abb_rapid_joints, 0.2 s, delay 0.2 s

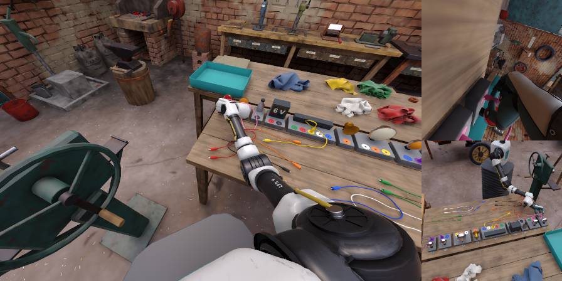R joints 41 17 62 31 -36 -98, 730 -413 847, 71 -56 -43, 57 81 -11, 2, tips 16 35 106, 18 58 108, 6 45 63, -10 43 56, -22 42 51. Torso joints 297. Base. Camera 99 -34 1391, 57 -27 -77, -39 -92 3
MoveAbsJ [41.4,17.4,61.6,31.2,-35.7,-98.0], vmax, fine, tool0;
g_MoveTo 1.8;
Set_thumb [15.8,34.7,105.9];
Set_index [18.2,57.8,108.5];
Set_middle [6.3,45.2,62.9];
Set_ring [-10.1,43.3,56.1];
Set_little [-22.3,41.6,50.6];
Set_torso [297.2];
Set_base [0.0,0.0,0.0];

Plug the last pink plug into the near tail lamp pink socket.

MoveAbsJ [41.5,17.7,60.0,32.4,-35.2,-99.3], vmax, fine, tool0;
g_MoveTo 0.0;
Set_thumb [19.5,51.2,96.2];
Set_index [22.4,39.5,96.1];
Set_middle [6.3,44.8,63.1];
Set_ring [-10.0,43.0,56.4];
Set_little [-21.9,41.6,51.0];
Set_base [0.1,0.0,0.0];
